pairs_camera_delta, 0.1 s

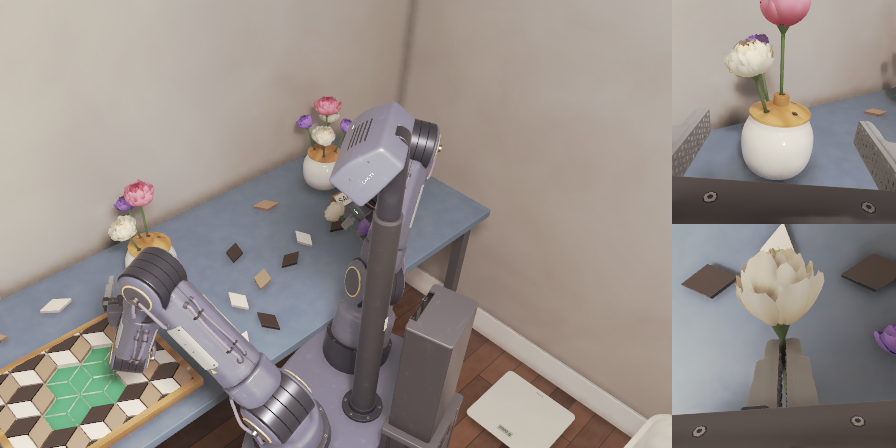R 32 -1 1918, -50 51 70, 57 -41 71, 3. L -456 131 1595, -14 -63 77, 99 -4 14, 110. Base. Camera 1322, 6 -78 -63

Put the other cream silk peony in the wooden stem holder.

R: position x=-56 y=-15 z=-24 rotation rx=+2.1 ry=-7.9 rz=+7.7 grip=-3 | L: position x=+0 y=+0 z=+0 | base forward=+0 left=+0 turn_left=+0.0
